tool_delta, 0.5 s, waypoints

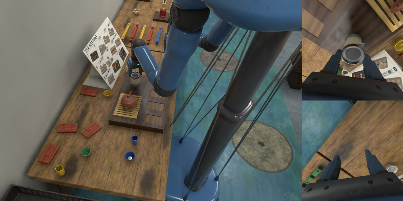R 194 868 1301, 0 100 -1, -70 0 -72, 64. L -31 860 1018, -6 98 16, -93 0 -36, 57. Base. Camera 985, 6 73 68, 100 -8 0

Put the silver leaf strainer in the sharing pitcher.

R500500500 L500500500500500500512 B500500500
